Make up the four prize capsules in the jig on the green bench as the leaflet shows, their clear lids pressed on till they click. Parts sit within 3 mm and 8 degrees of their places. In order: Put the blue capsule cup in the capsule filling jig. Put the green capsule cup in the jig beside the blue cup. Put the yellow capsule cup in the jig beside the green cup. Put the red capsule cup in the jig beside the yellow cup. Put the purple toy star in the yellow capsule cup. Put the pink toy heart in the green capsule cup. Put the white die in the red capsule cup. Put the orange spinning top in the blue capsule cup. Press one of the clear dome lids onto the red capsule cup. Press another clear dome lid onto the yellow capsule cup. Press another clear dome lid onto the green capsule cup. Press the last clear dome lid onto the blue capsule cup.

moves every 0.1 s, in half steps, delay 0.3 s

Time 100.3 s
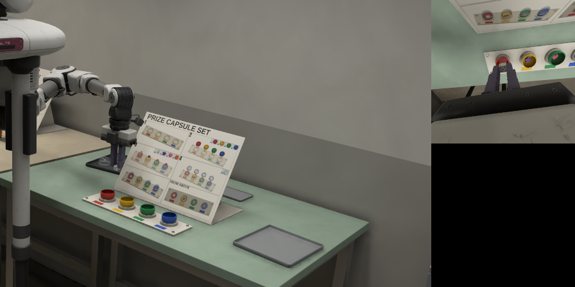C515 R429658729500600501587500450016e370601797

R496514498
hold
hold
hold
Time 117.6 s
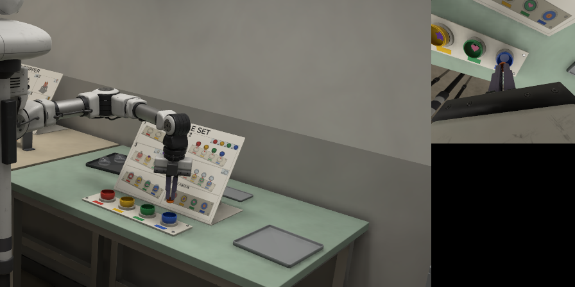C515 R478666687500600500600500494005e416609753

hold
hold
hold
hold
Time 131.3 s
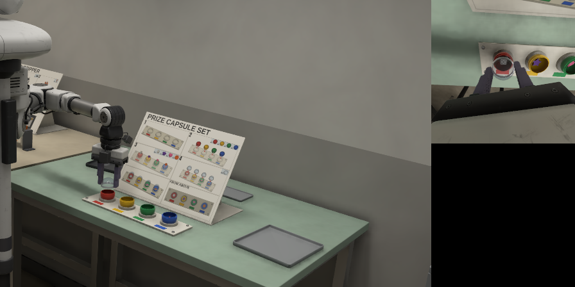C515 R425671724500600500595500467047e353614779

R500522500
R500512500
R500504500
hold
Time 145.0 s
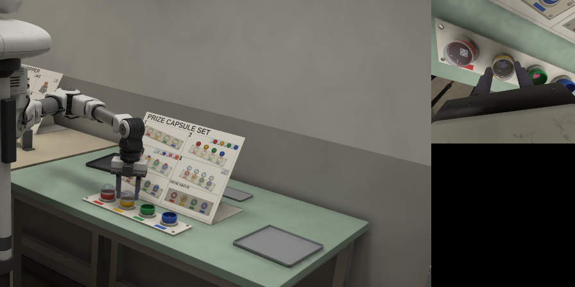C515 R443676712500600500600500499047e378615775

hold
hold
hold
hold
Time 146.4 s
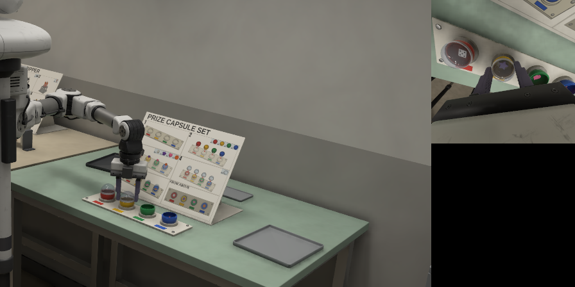C515 R443677712500600500600500498047e378616775

R500512500
R500504500500500503513
R500502500
R500502500500500500500
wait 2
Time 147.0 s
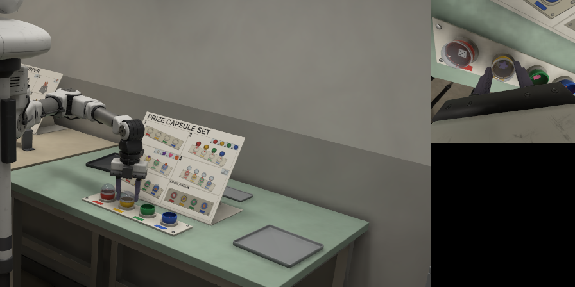C515 R443677712500600500600500498047e378615775

hold
R500496500
R497480502
R493462508
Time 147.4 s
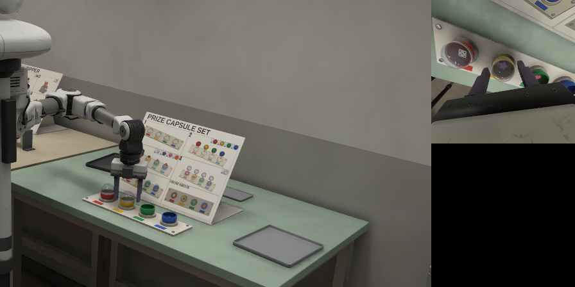C515 R443678712500600500600500498060e378616775

R479448522500500500503
R463444540
R442456562500498500500e406488516
R426472580e378500513
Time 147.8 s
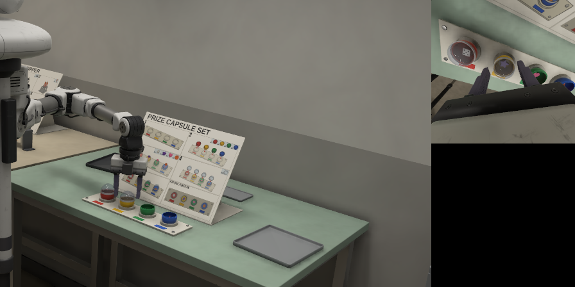C515 R442673713500600500600500498060e377613775

R419486591498498501500e361508506
R420496595
R425500598500498500500
R432502603501496502500
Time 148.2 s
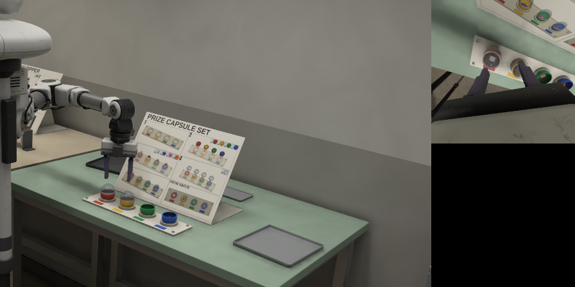C515 R430664725500600500600500499063e357610779

R442500607501496502500
R455500613
R474502618501498502500
R494502620501496502500
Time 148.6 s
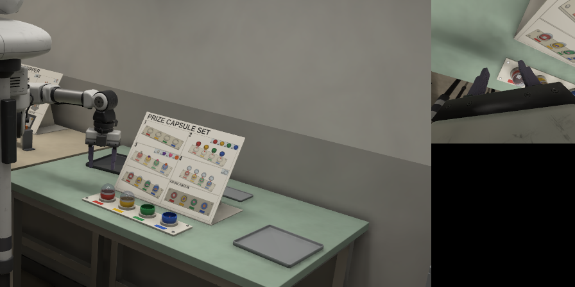C515 R413663750500600500600500501063e323612774

R516500620e519504508
R535500618500498500500
R551502612500496500500
R564504605
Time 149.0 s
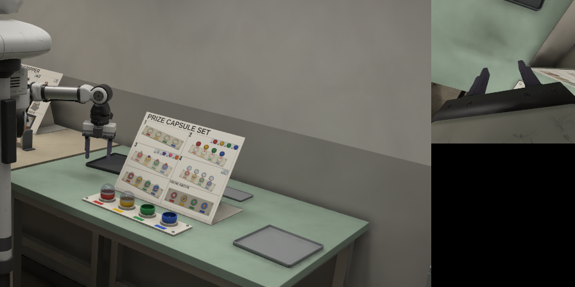C515 R408663772500600500600500503063e318613772

R571512595503498500500
R569522583
R557534562
R542540540
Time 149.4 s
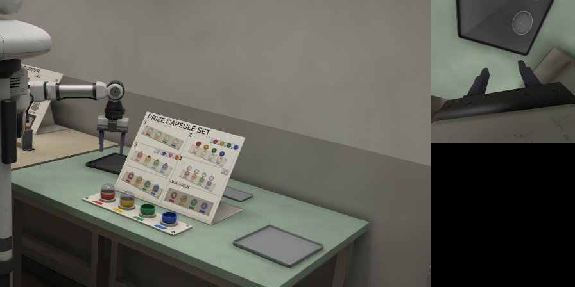C515 R420664800500600499600500505063e335613777

R525538518502498499500
R512528506
R506514501
hold
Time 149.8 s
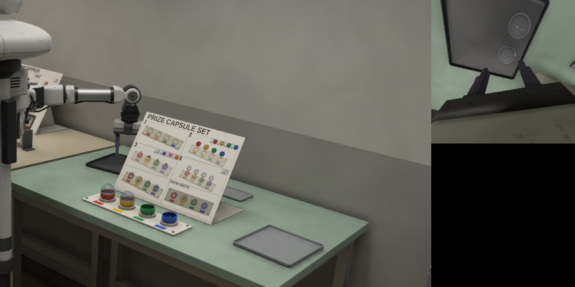C515 R430671812499600499600501506063e346616779

R502502499
hold
hold
hold
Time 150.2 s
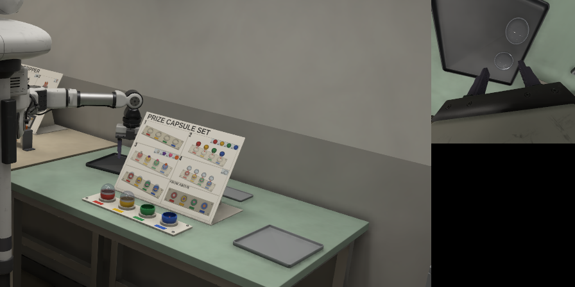C515 R431674812500600499600500507063e347617779

R500516500
R502532499
R502540499
R502538499
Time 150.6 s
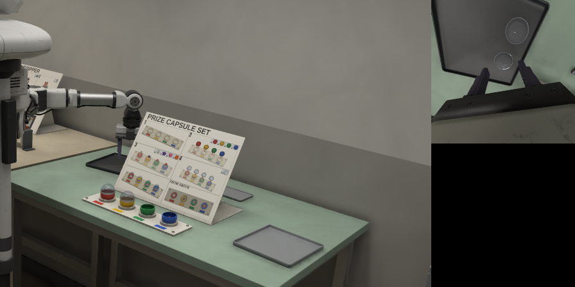C515 R431675812500600500600500507063e347617779

R500528500
R500516500
hold
hold
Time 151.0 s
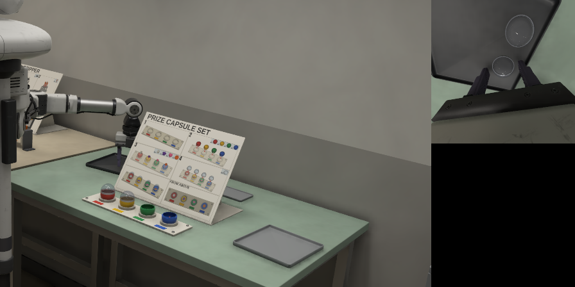C515 R431683812500600499600500507063e347621778

R500500500502500499476
hold
hold
hold
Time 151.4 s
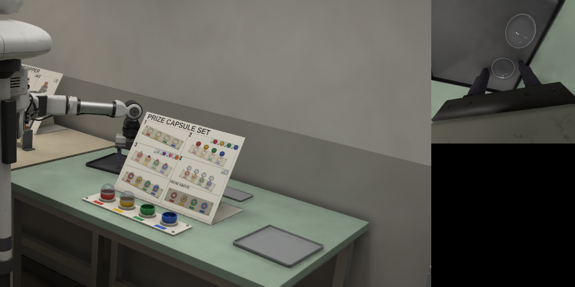C515 R431684812500600500600500507063e347621778

hold
hold
hold
hold
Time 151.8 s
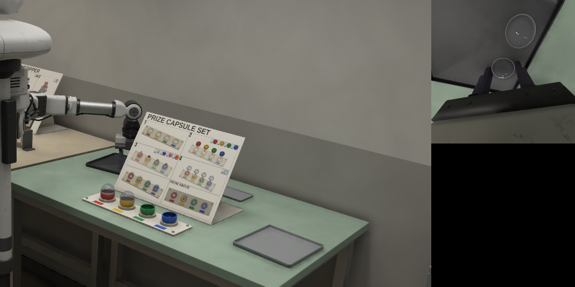C515 R431684812500600500600500507047e347621778

R499478498
R496454495
R486434486e486474501
R472424471e466470499
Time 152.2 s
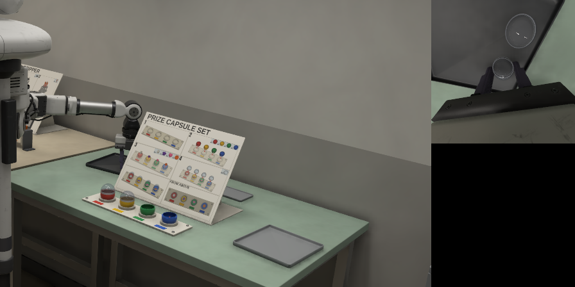C515 R431683812500600500600500507043e347621778

R452430446e441472493
R434446420498502501500
R429468401
R433490390498502501500
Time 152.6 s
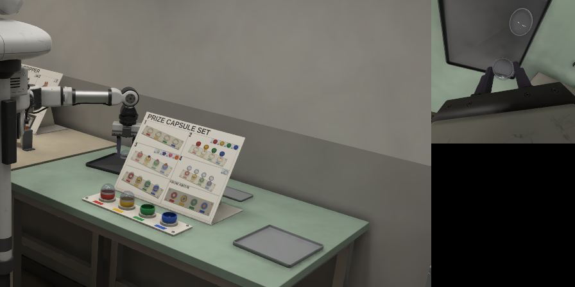C515 R427669807500600501600499507043e342616778

R445500380498502501500
R463502373
R489500371497502500500
R514500371497504500500
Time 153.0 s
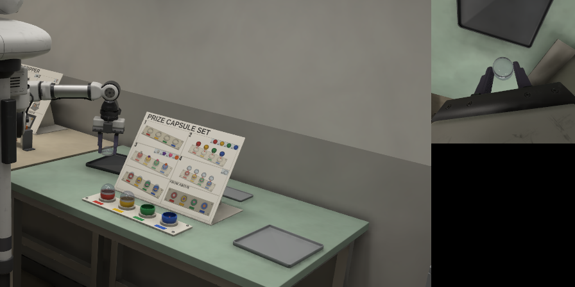C515 R411663782500600501600500505043e320613773

R541502375498504501500e564502523
R560502380
R575502389498502501500
R584500397497504500500
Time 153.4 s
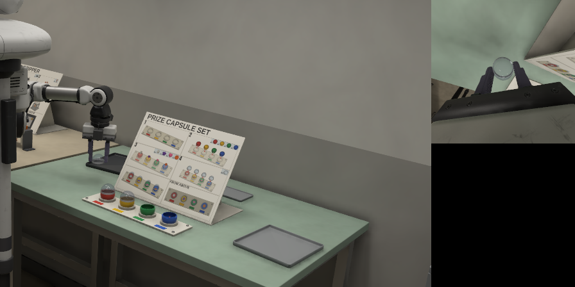C515 R412663754500600501600500503043e324612774

R589500400
R592502404499502498500
R594502407
R594500407502502499500
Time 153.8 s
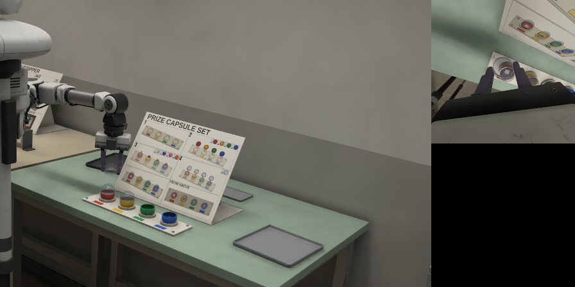C515 R427663734499600500600501501043e345610778

R590504410e632504464
R582512417499502498500e616508456
R565522430499502498500e590512459
R548530449499502498500e563516467
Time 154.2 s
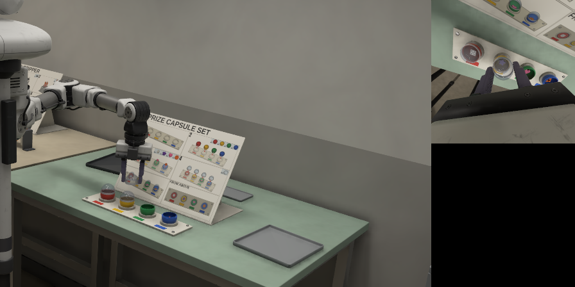C515 R450663711499600501600501500043e384608773

R528530470
R513526487
hold
R500504500
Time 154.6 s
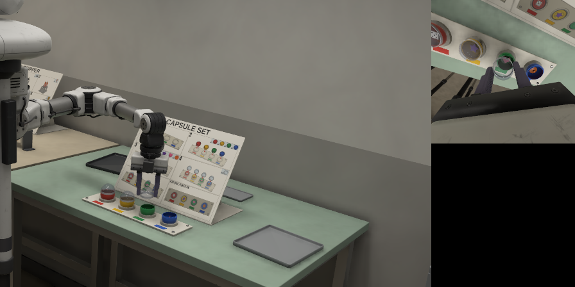C515 R460669699499600500600501499043e399611766

hold
hold
hold
R500500500500500500504
